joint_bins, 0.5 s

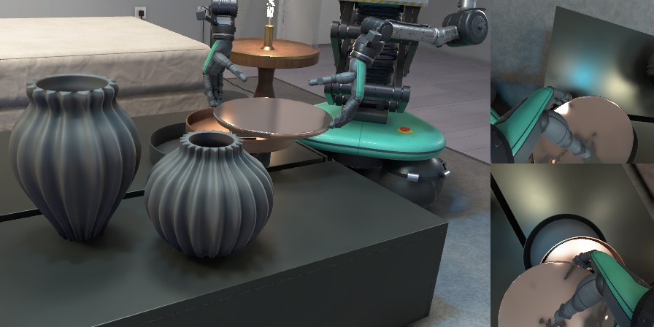R joints 10 54 -4 107 50 -65 126, 506 -351 445, 38 62 -69, -12 -71 -70, 96, tips 15 -12 123, 21 106 124, 4 107 125, -12 107 122, -28 105 102. L joints 42 8 -46 93 18 -72 138, 536 -94 448, 20 -83 -52, -16 -56 82, 96, tips 15 13 123, 21 -105 124, 4 -107 126, -12 -107 121, -28 -102 104. Torso joints 25. Camera 1879 27 810, -90 -21 -37, -25 97 5

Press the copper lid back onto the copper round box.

67 134 182 125 149 150 110 235 128 128 128 128 128 128 128 128 128 128 128 128 128 128 128 136 101 107 102 116 134 133 255 128 128 128 128 128 128 128 128 128 128 128 128 128 128 128 128
